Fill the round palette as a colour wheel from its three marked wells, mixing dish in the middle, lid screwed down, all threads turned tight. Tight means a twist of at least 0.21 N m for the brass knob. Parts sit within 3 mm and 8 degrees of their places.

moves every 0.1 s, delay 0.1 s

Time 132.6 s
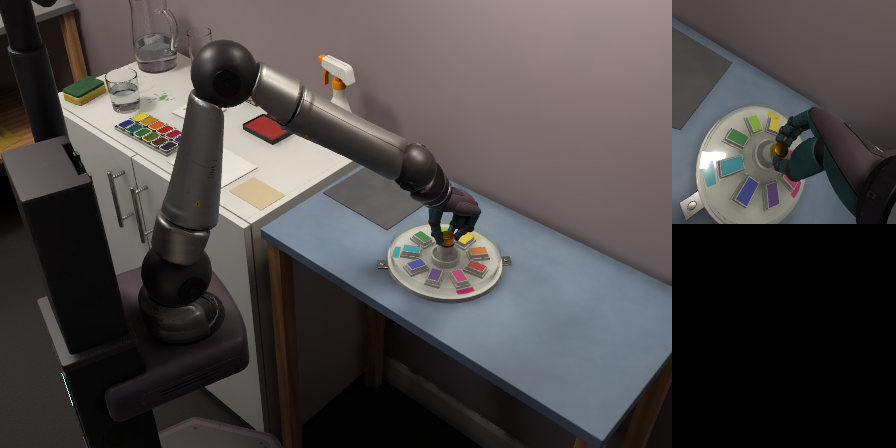C538 R549730532499600500590501544021t514529624i524564625m506564625r490542556l478542551e451631511

R499500500499546499500
R499499501499547499500t503511497
R499498501498527499500t501505499i499497500m500498500
R499498501499496499500t499500500i500501500m500501500
R500499500499471500500t500497500i500503500m500503500
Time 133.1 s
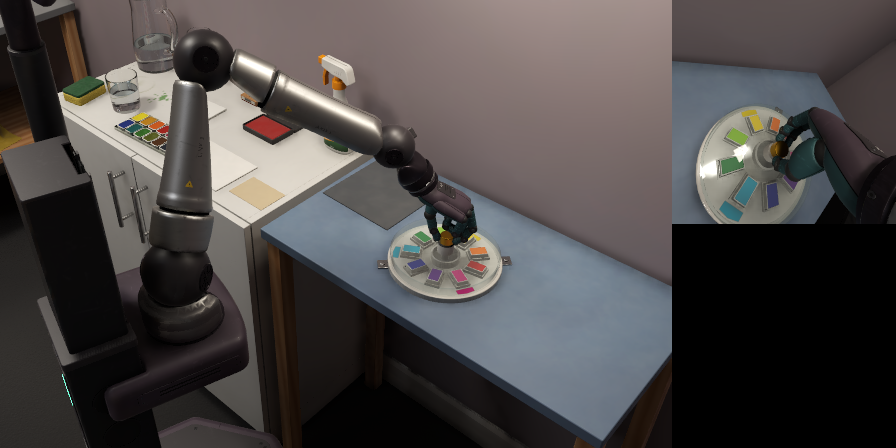C538 R549730533500600501599500489021t514528624i524565626m506564625r490542556l478542551e442638533

R500499499500459500500t501496500i500505500m500504500e524474434
R500498500500456499500t501494500i500506500m500506500r500498502l500499501
R499496500500454499500t501496500i500504500r500498506l501498505
R499496500500450499500r500499505l500499504
R500496500501446499500r500500503l501498504e533502469
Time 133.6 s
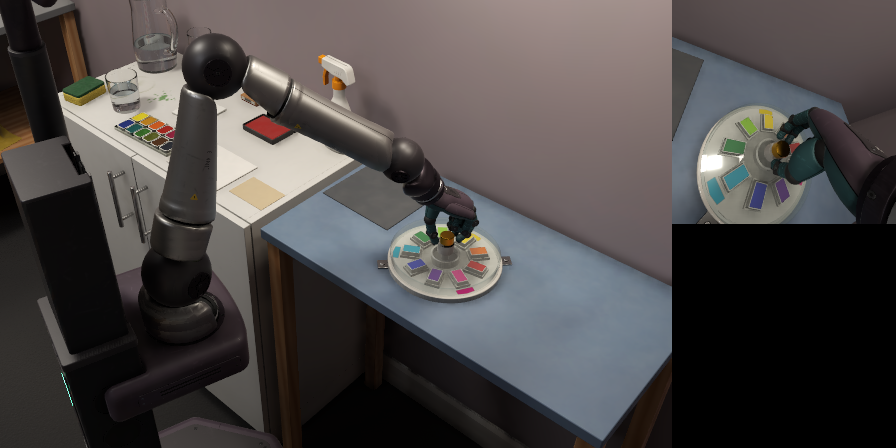C538 R549730533499600499589502545034t515522624i524571625m506571625r490540559l478540554e453631508

R500497500502440499500r500500502l501498503e540509478
R501498500502434499500r500500502l501499503
R500499499502430500500i499500500r500500502
R500500499501428500500r500500502l500500502
R499500498501427501500r500500502
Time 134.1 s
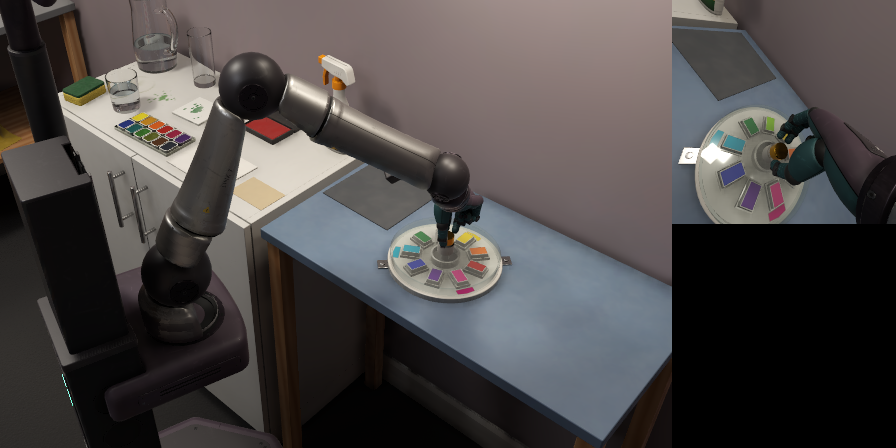C538 R549729533501600499521501598035t515522624i524571625m506572625r490541563l479539558e472637501

R499501498500427501500r500500502l500500501
R498501497500427502500r500500502
R498501498500427501500
R499501498499433501500e535539518
R499501498499441501500t500503500i500497500m500497500
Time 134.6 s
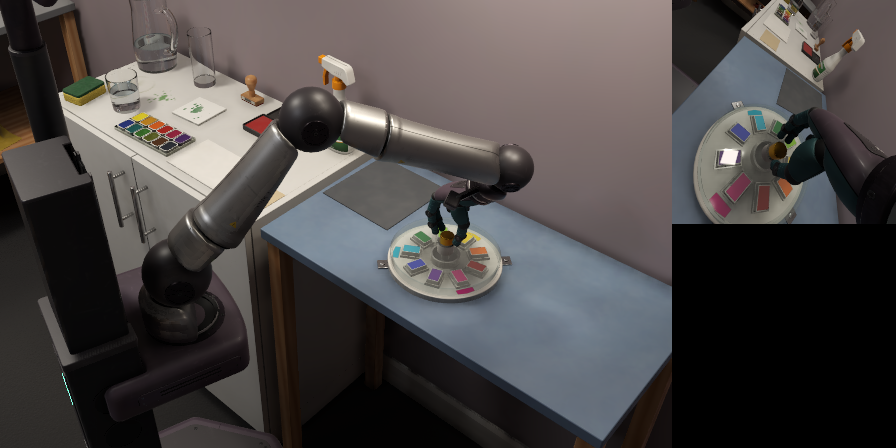C538 R549729533501600501426500567035t515522624i523571625m506572625r490540566l478539559e491652503

R499501499499458501500t500510500i500495500m500490500
R499500499499475501500t500509500m500496500
R499500499499489501500t500503500i500495500m500495500
R498500500499497501500t500497500i500495500m501500500
R499500500499512501500t500504499i500499499m500498499
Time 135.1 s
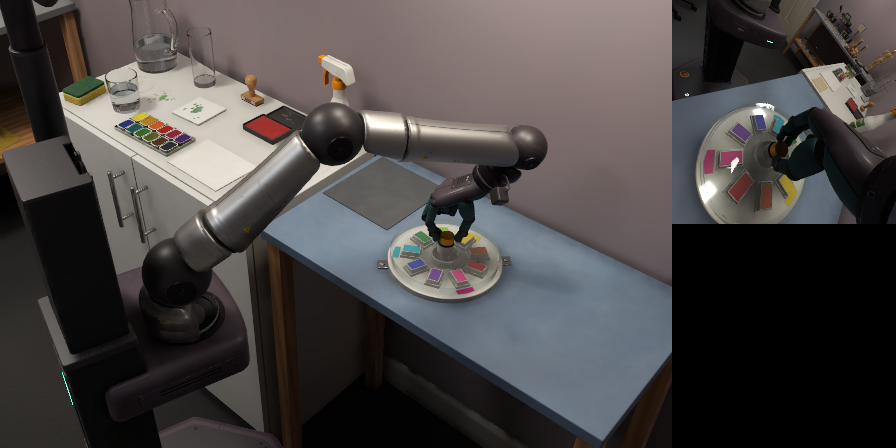C538 R549729533500600501403500526024t515527625i523566626m506566625r490540566l478539559e495658507

R499500499499529500500t501511498i500498499m500496499r500500498l501501498
R500499499500548500500t501514497m500496498r500500497
R499499499500561500500t501511497i499497499l501501497e474468485
R498499499501569500500t502512497i499496499m500495498r500500497
R498499500501572500500t503513496i499495498m499494498r500500497l500500498
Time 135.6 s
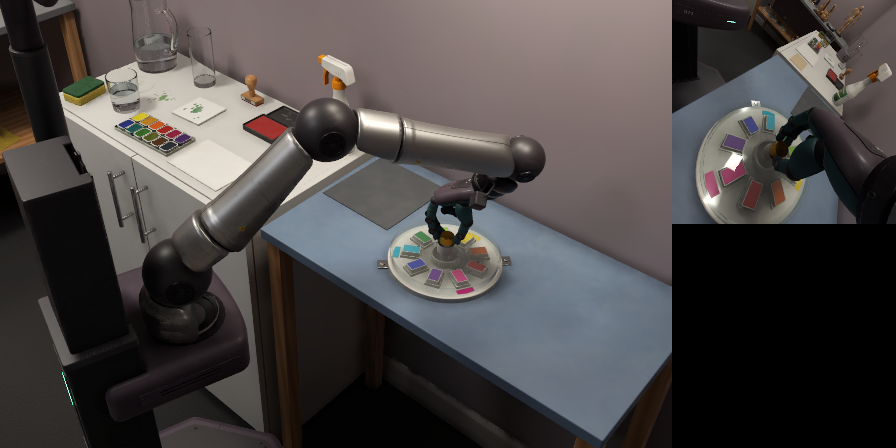C538 R549730533500600499430500572021t514529624i524565625m507565625r490540563l479540557e488649502

R498498500501573500500t503514496i499495499l500500498
R499498500500574500500r500500497l500500498
R499498500500574500500l500501498e443468504
R499498500500573499500r500501497l500501498
R498498500501569499500
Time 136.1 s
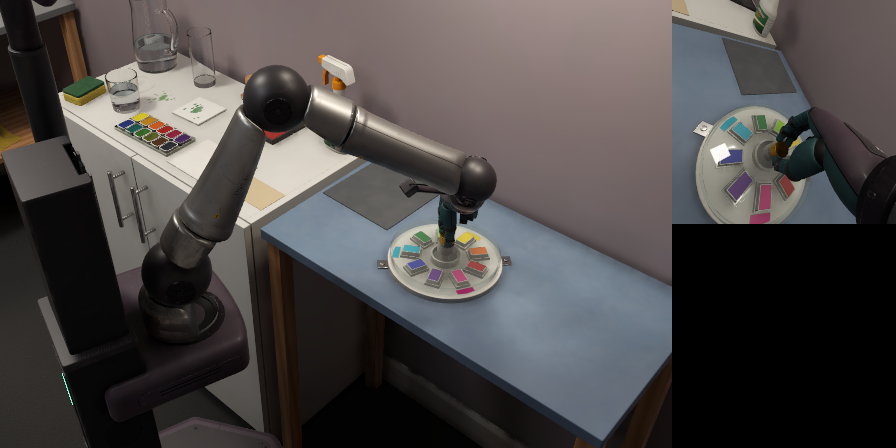C538 R549730532499600499527501596021t515529624i523565625m506564624r490540559l478540553e467634501

R498498500500564499500r500501498l500501498
R499499500500558499500
R499499500500552499500
R499499500500547498500r500501499e469504545
R500499500500545498500
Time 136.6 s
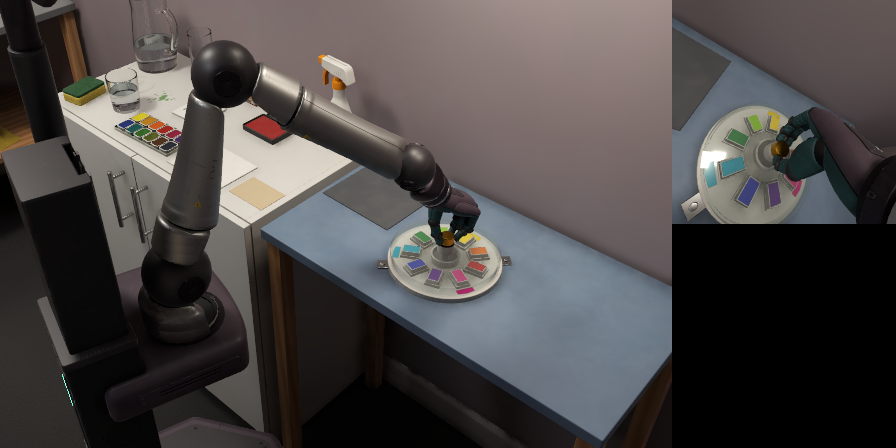C538 R549730532498600500591502542020t514529624i523565625m506564625r490542557l478542551e451631511

R500498500500546499500
R500498500499546499500t503511498r500501499
R500497501499524498500t501504499i500498499m500498499
R500498500499494498500t500499500i500501500m500501500r500499500
R500498499500471499500t500497500i500503500m500503500r500499501e517477449
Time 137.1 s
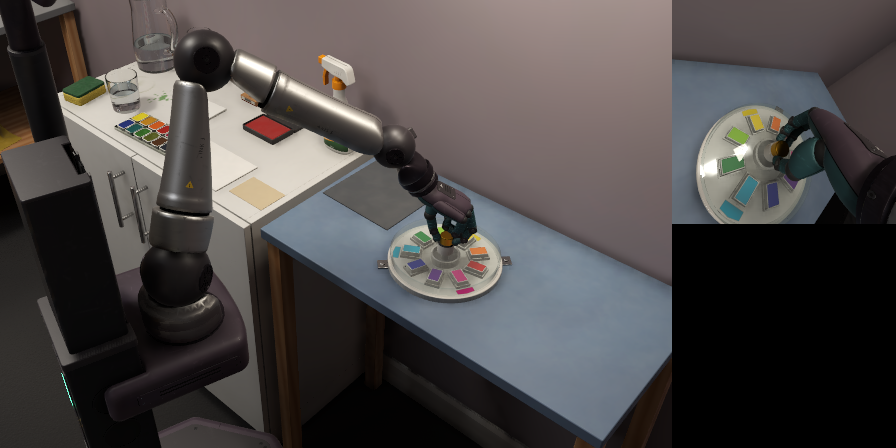C538 R549730533499600500600501491021t514529624i523565625m505565625r490543556l478542551e443638531

R500498499500460500500t501496500i500505500m500505500e524475436
R500497500500458499500t500496500
R499497500500455499500m500503500r500500502l500499501e526489447
R500496499501451499500t500498500m500502500l500499504
R500496499501447499500r500499506l500499503
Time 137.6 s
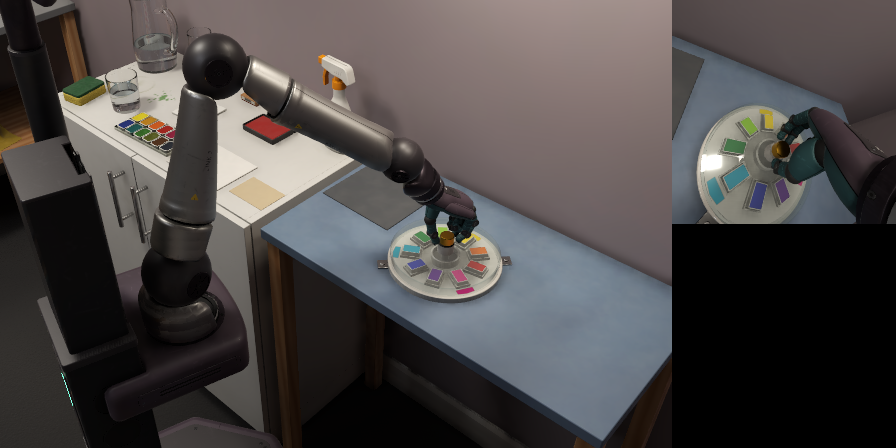C538 R549730533499600499589502545031t514524624i523570625m506570625r490542558l478541552e454630508

R501497500502441499500t501499500i500501500r500499504l501499506
R500498500502434500500t501499500m501501500l501499504
R500499499502430500500r500500502l501499504
R499500498501428500500
R499500498501427501500r500500502
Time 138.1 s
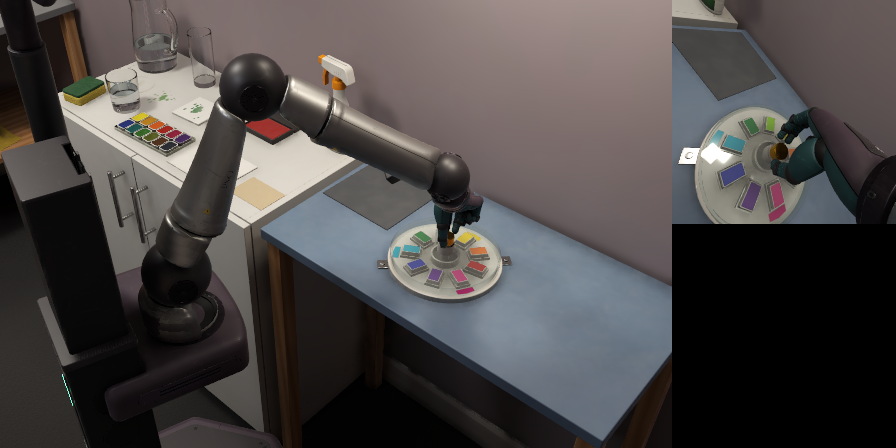C538 R549730533501600499521501598034t515523624i523571625m506572625r490541563l479539559e472637500

R498500498500427501500r500500502
R499501497500427502500e550542509
R499501497500428501500r500500502
R499501498499433501500
R499501499499441501500t500502500i500498500m500497500
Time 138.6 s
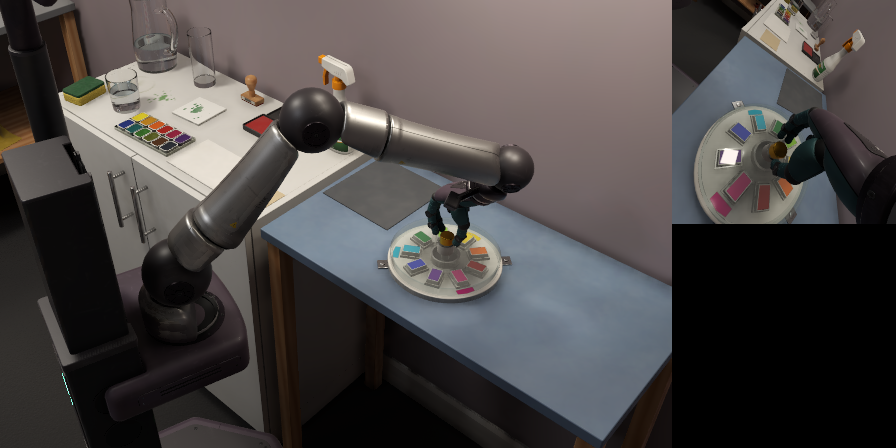C538 R549729533501600501426500567034t515523624i523571625m507572625r490541566l479539559e491652503

R498500499499458501500t500501500m500499500
R499500499499475501500t500505500m500498500r500500499l500500499
Rt500503500i500497500m500496500r500499500l500500501
R499500499499496501500t500503500i500497500l500500501
Rt500503500i500496500m500496500
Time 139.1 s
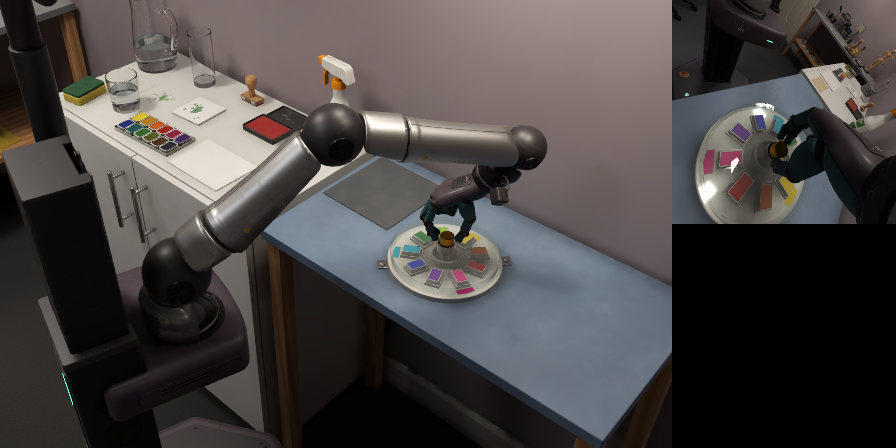C538 R549730533500600501403500526027t515526624i523568625m506568625r490540566l479539560e495657506

R499500500t500500501i500497500m500496500
Rt500498500i500497500
Rt500501500i500499500m500501500
R499500499500506500500t500507498m500499499r500501499l500500499
R500500499500521499500t501512497i500496499m500496498r500500497l500500497
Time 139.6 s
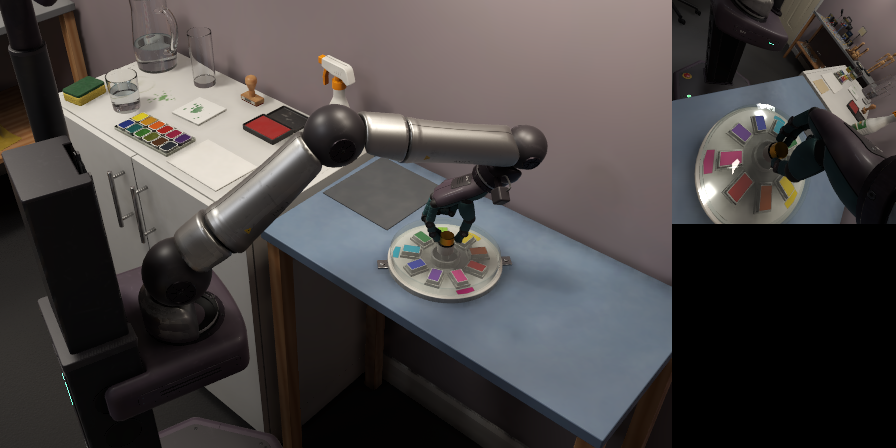C538 R549730533499600500403499525025t515526624i523565625m507565625r490540566l479539560e495658506

R499499499500539499500l501500497e487482489
R499499499500555500500t501509498r500500497
R499498500500565500500t502510498i499495499m499495499r500500497l501501497
R499498500501571500500t502512497m499494498
R499498500501573500500t502513497i499494498r500500497l500500498
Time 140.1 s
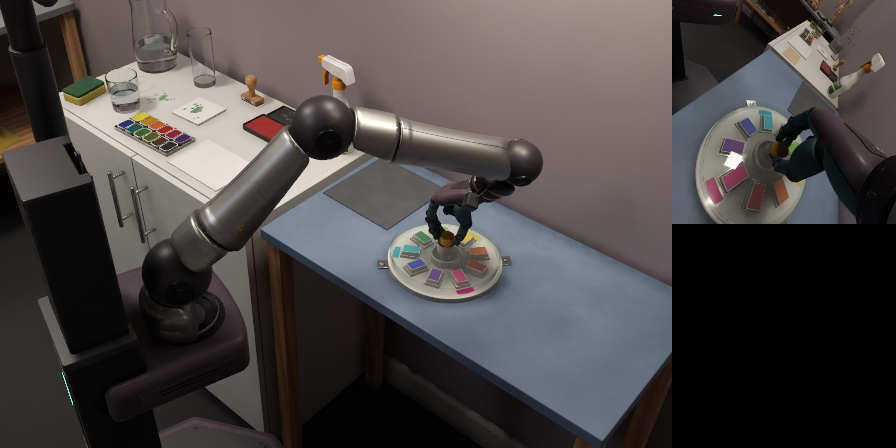C538 R549730533500600499438500578021t515528624i524564625m506564625r491540562l479540556e486647501

R499499499501573500500r500500497l500500498e449462498
R499499500500573500500l500500498
R499498500500572499500r499501497l500501498
R499498499500570499500
R499498499500565499500
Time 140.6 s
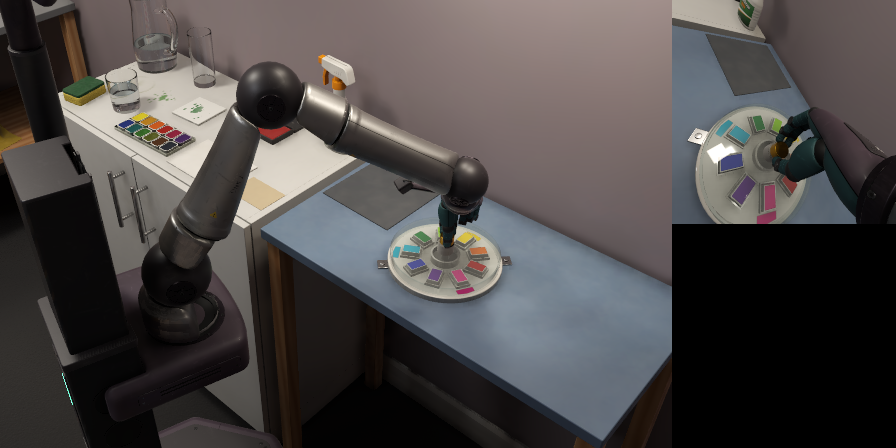C538 R549730533499600499537501593021t514528624i524564625m506564624r490540558l479540553e465633501

R499499499500559499500t503514497i499496499r500501499l500501499
R499499499500553499500
R499499500500548499500
R499499501500545499500i499493498r500502499e470508551
R500499501499544499500
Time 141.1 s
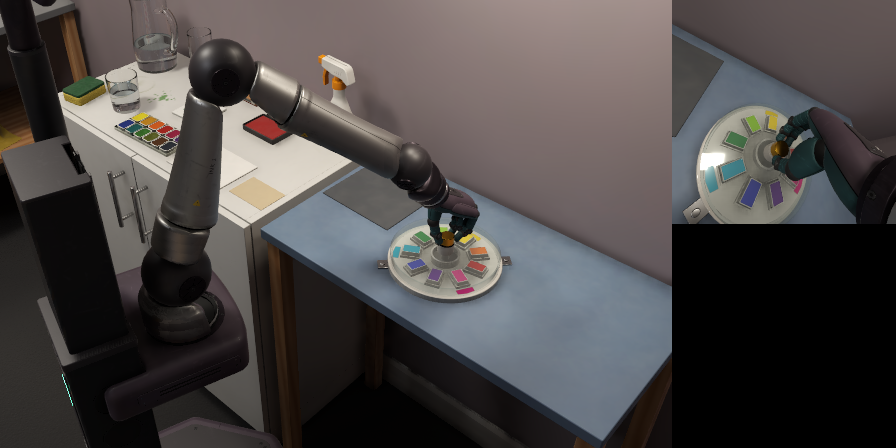C538 R549730532499600501593501537020t515529624i524565625m506565624r490541557l478542551e451631512

R500499500499546499500
R500498500499539499500t501508498i499496499m500496499
R500498500499512499500t500502500i500499500m500499500r500499500
R500499500499483499500t500499500i500502500m500502500
R499499499499465500500t501497500i500504500m500504500e520475442
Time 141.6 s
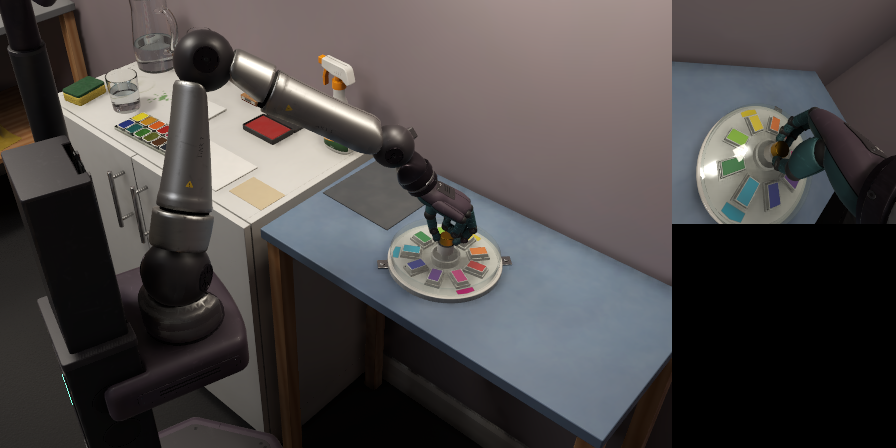C538 R549730533499600501600501492022t515528625i524565625m506565625r490542556l478542551e444636529

R499498499500459499500t500494500i500506500m500506500r500500501l500500501e523478438
R500497500500458499500t500494499r500499504
R500497500500455499500t500496500r500499503l501498505
R500496500501450499500t500499500r500499506l500499503
R500496500501445499500l500499502
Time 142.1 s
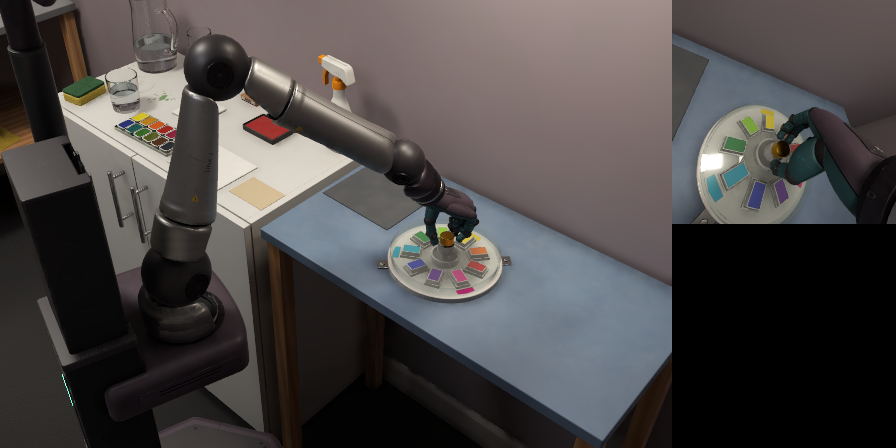C538 R549731533499600499587502549035t515522624i524571625m506571625r490541560l479540554e455630506

R500497500502438499500r500500504l501498503
R500498500502433500500
R500499499502429500500m500500501r500500502
R500500498501427501500l500500501
R499500498501427501500r500500501
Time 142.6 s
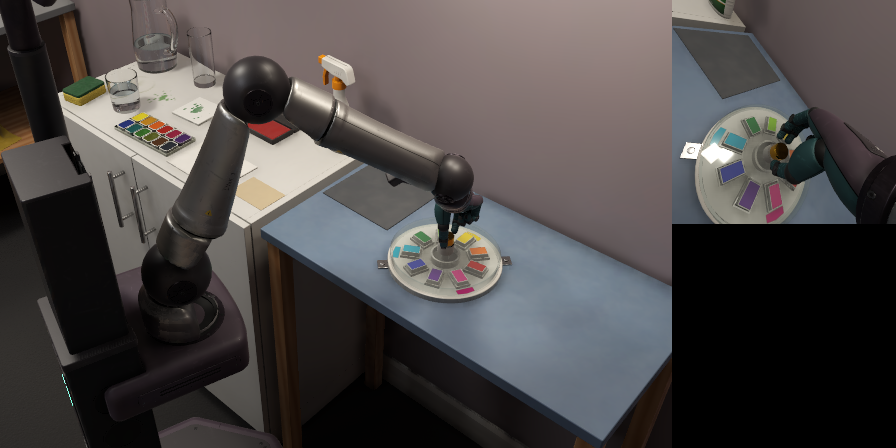C538 R549730533501600499515501599034t515522624i524571625m506571625r490540565l479538558e473637499

R499501498500427501500l500501501e553540506
R499501498500427501500
R499501498500429501500
R498501498499435502500l500500501
R498500498499445501500t500505500i500494501m500494500
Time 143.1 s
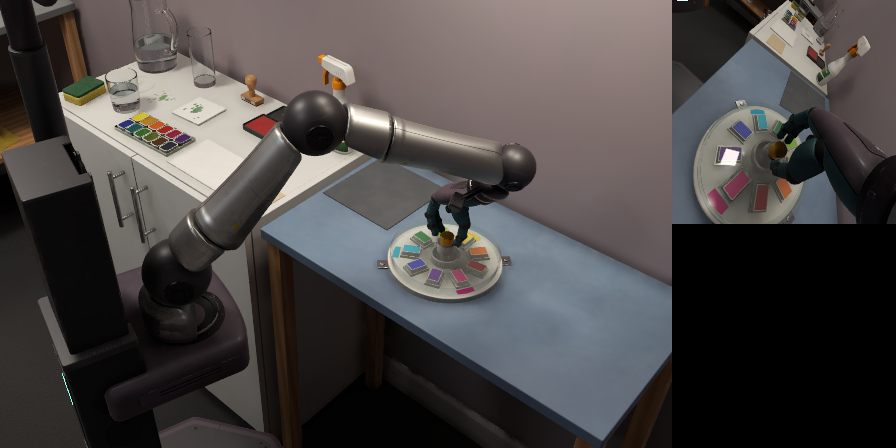C538 R549730533501600501422500563034t515522624i524571625m506571626r490541566l479539559e492653502

R499500499499463501500i500491501
R499500499499479501500t500505500i500495500m500494500
R499500499t500504500i500496499m500495499
R499500500499501500500t500501500
R499500500500518500500t500505499i499495499l500500499
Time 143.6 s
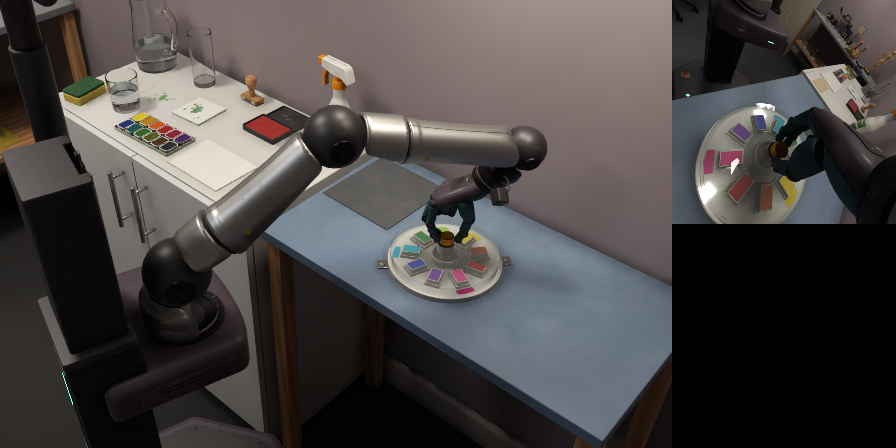C538 R549730533500600500403500525023t515526625i524564626m506565626r490541566l479539560e495658505

R499500499500536500500t500511497i499493498m500496498r500500497l500500497e489485491
R499499499500552500500t501515496i498491498m500494498l501500497
R500499499500563500500t501510498i499494499m500496499
R500498500500570500500t502509498r499500497l501501497
R500499500501572500500
